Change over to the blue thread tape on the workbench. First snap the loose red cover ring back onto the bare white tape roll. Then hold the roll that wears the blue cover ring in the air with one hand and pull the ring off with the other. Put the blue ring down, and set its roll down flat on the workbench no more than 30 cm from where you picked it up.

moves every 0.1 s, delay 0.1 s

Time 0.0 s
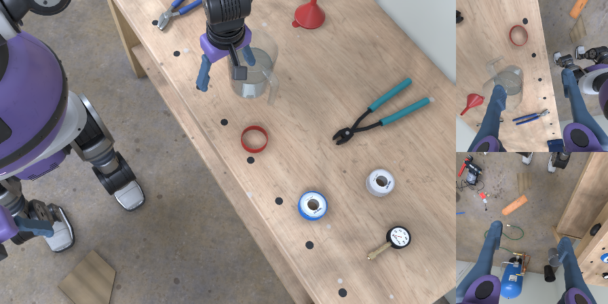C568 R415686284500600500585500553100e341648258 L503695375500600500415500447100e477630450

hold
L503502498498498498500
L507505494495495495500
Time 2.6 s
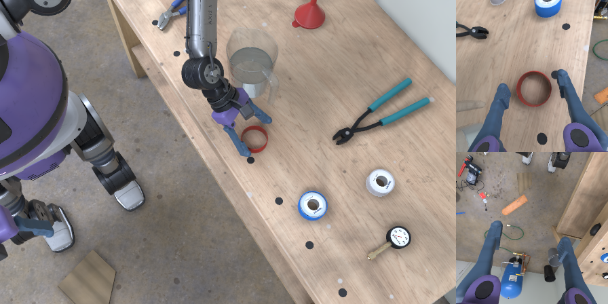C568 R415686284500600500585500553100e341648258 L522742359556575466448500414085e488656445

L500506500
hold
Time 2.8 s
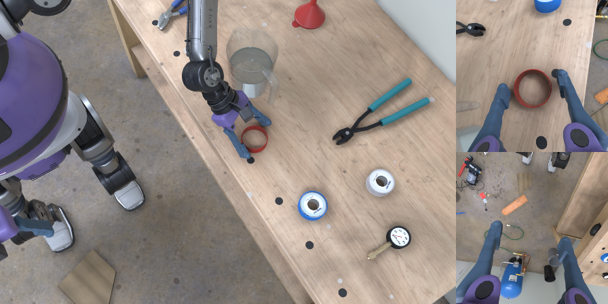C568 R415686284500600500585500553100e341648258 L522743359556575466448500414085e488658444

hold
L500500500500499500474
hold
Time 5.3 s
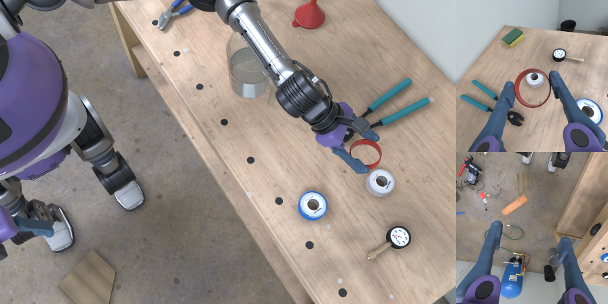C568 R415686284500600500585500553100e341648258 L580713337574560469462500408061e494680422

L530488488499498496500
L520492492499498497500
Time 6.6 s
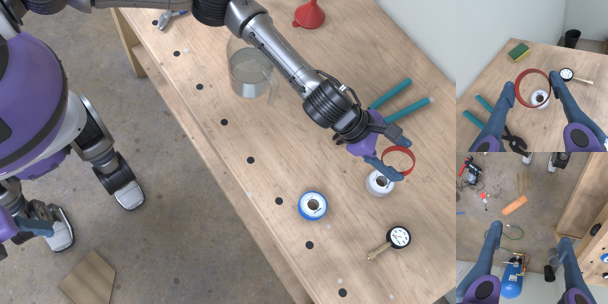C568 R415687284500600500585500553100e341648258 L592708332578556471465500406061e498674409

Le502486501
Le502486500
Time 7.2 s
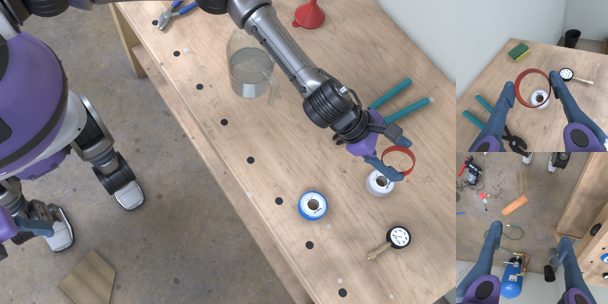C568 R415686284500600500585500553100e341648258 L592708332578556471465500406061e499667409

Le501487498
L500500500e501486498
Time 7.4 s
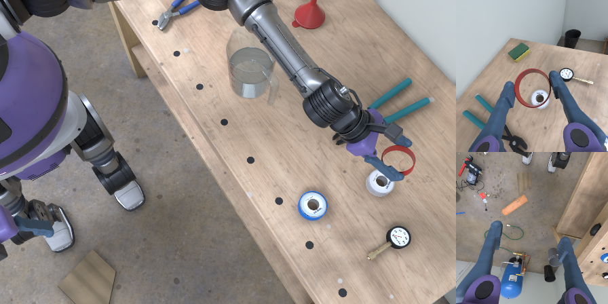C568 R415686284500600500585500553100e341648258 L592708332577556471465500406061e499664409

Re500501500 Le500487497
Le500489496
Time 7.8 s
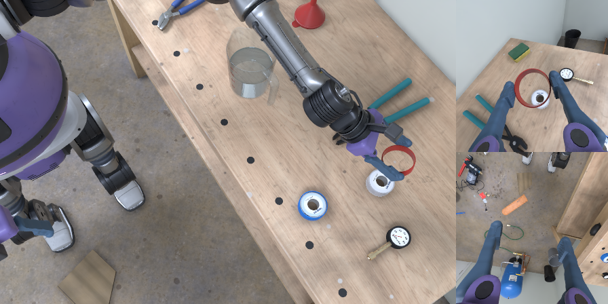C568 R415686284500600500585500553100e341647258 L592708332577556471465500406061e499658408

hold
hold
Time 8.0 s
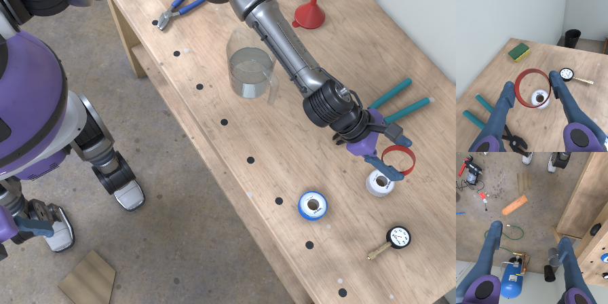C568 R415686284500600500585500553100e341648258 L592708332577556471465500406061e499658408

R500501500
R500505500e500506500 L500505500e500504500
R500513500e500514500 L500514500e500511500
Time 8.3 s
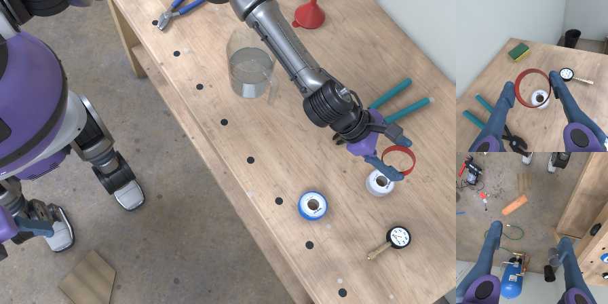C568 R415687284500600500585500553100e341649258 L592708332577556471465500406061e499659407

R500521500e500519500 L500522500e500518499
R500524500e500522500 L500524500e500521499
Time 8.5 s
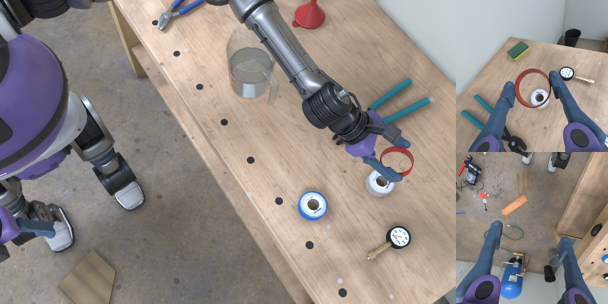C568 R415689284500600500585500553100e341651258 L592711332577556471465500406061e499661407

R500523500e500522500 L500522500e500522500
R500522500e500522500 L500521500e500522500
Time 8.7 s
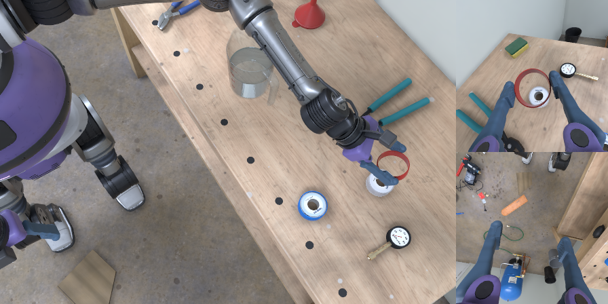C568 R415696284500600500585500553100e341658258 L592718332577556471465500406061e499668407

R500520500e500521500 L500520500e500521500
R500515500e500518501 L500516500e500519501
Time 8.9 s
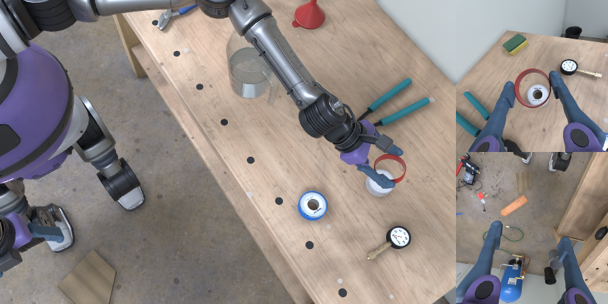C568 R415700284500600500585500553100e341660258 L592722332577556471465500406061e499670407

R500507500e501510501 L500507500e500511501
hold
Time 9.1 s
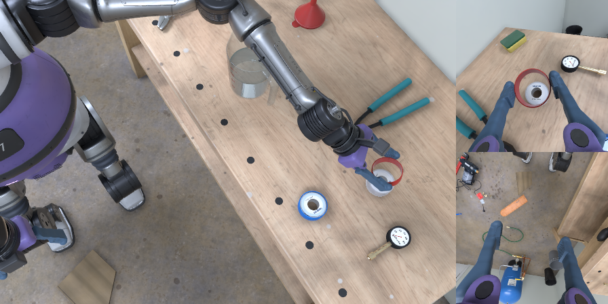C568 R415704284500600500585500553100e341665258 L592726332577556471465500406061e499675408

hold
hold
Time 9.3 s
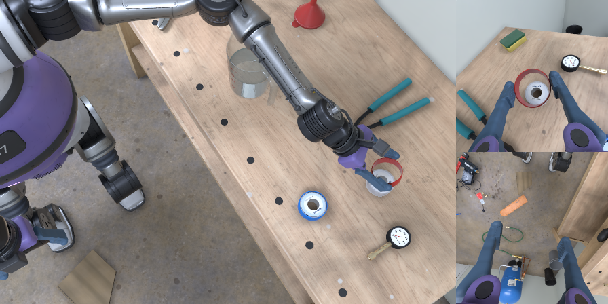C568 R415704284500600500585500553100e341665258 L592725332577556471465500406061e499675408

hold
L500505500
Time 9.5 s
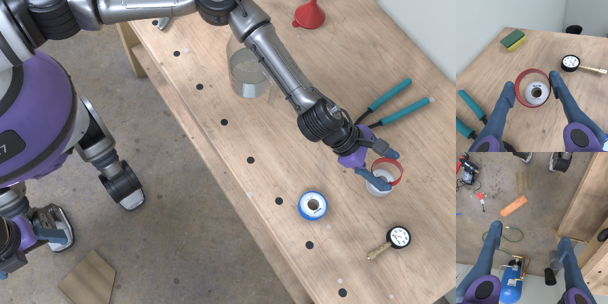C568 R415704284500600500585500553100e341665258 L592726332577556471465500406061e499675408

L500510501
L500516501
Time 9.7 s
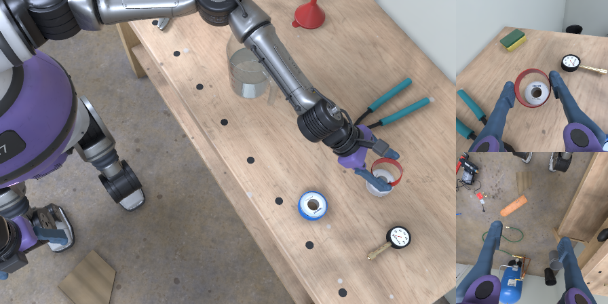C568 R415704284500600500585500553100e341665258 L592727332577556471465500406061e499676407

L500520501500501499500
L500517500
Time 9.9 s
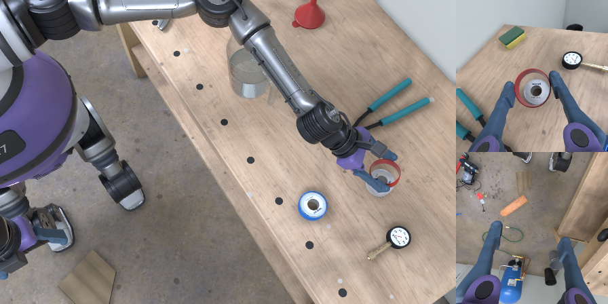C568 R415704284500600500585500553100e341665258 L592730332577556471465500406061e499677407

L500512500500500500500
L500508500
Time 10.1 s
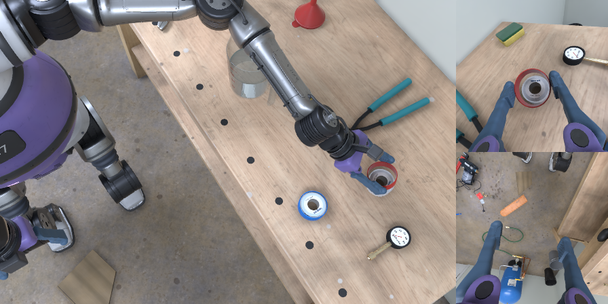C568 R415704284500600500585500553100e341665258 L593734332578555470464500407061e500678406

L501506501
L501504500
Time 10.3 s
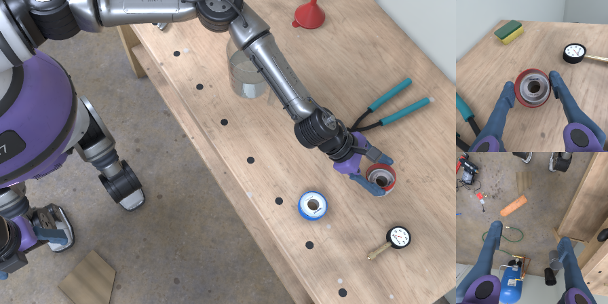C568 R415704284500600500585500553100e341665258 L593736332578556470464500407061e500679406

L501502499
L502500498
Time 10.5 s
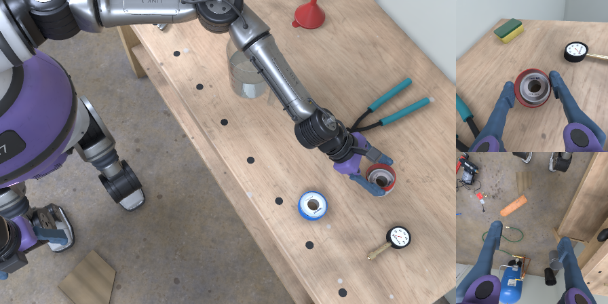C568 R415704284500600500585500553100e341665258 L593737332578556470464500407062e500680405

L503500499
L503500499501500501500
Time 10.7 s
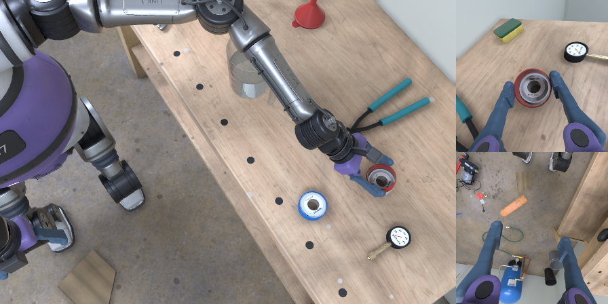C568 R415704284500600500585500553100e341665258 L593737332578556470464500407063e500680404

L502500499501500502500
L502501500502500505500
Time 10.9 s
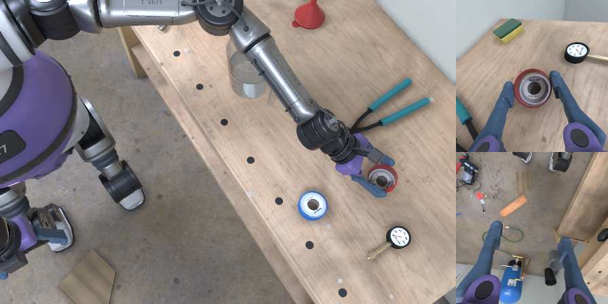C568 R415704284500600500585500553100e341665258 L594737332577556470464500407063e500680404

L502502500503500507500
L502502499504500509500
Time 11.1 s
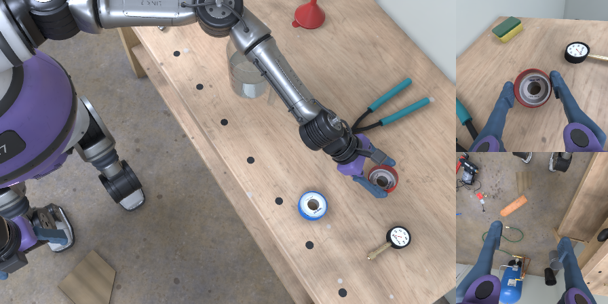C568 R415704284500600500585500553100e341665258 L594737332574561472464500407063e500679401

L502503499504500510500
L501503499503500509500
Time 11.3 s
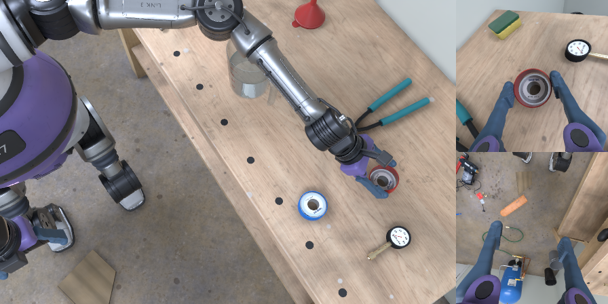C568 R415704284500600500585500553100e341665258 L595737332570566473464500407064e500679397

L501504500503500507500
L500505500503500506500
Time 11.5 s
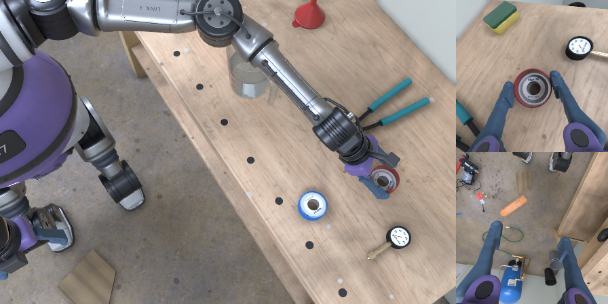C568 R415704284500600500585500553100e341665258 L595738331565571475464500407064e499680394

L500506500502500504500
L500505500501499502500
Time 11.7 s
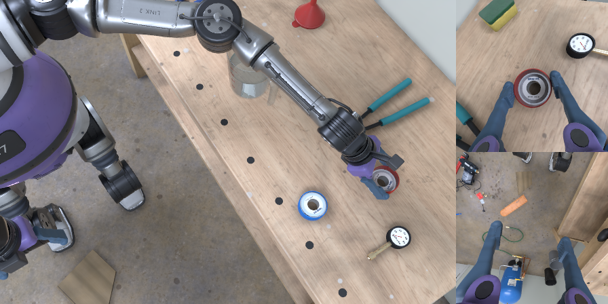C568 R415704284500600500585500553100e341665258 L595739331563574476464500407064e499680393

hold
L500499500500500500500
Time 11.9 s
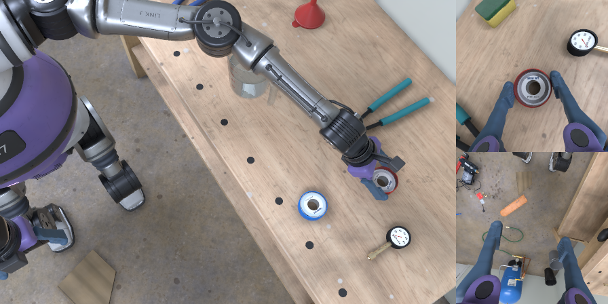C568 R415704284500600500585500553100e341665258 L595740331562575477465501406064e499681391

L500499500
hold
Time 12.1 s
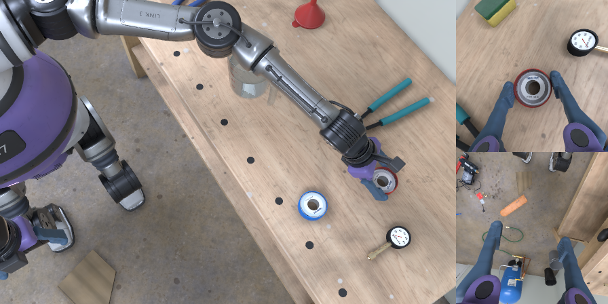C568 R415704284500600500585500553100e341665258 L595740331562575477464501407064e499681391

L500501500500500500490
L501503500
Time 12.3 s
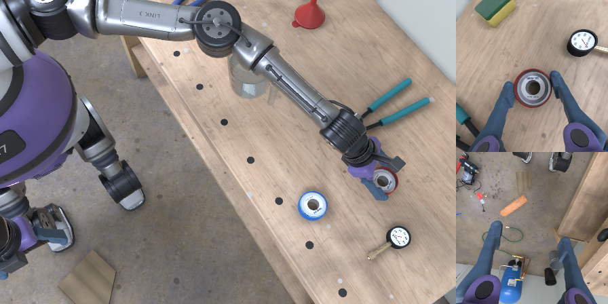C568 R415704284500600500585500553100e341665258 L595740331562575477464501407064e499681392

L501506499
L501508499
